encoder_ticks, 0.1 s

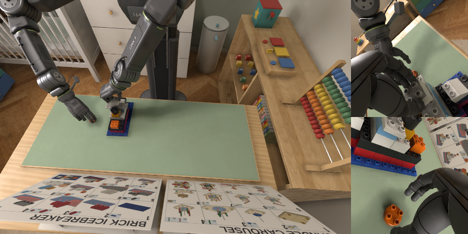R joints 55 69 -90 99 96 -27 -37, 439 -273 50, 0 0 -100, 60 80 0, 50, tips 12 8 104, 20 70 105, 5 70 105, -8 34 56, -18 33 50. L joints 113 -15 -145 92 50 9 67, 399 -138 141, 0 0 -100, -3 100 0, 26, tips 14 -21 104, 20 -60 105, 6 -60 105, -9 -36 47, -18 -35 42. Torso joints 741. Base. Camera 803 132 700, -51 0 -86, -5 100 3
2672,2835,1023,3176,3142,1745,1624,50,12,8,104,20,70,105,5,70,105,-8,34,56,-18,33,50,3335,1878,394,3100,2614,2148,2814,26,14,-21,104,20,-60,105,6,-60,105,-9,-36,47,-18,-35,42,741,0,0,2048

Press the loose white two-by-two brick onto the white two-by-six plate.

2672,2835,1023,3175,3142,1745,1623,51,13,7,104,20,71,105,5,70,105,-8,34,56,-17,33,50,3317,1879,391,3088,2606,2152,2804,11,17,-47,94,18,-45,101,5,-46,100,-9,-36,47,-18,-35,42,741,0,0,2048
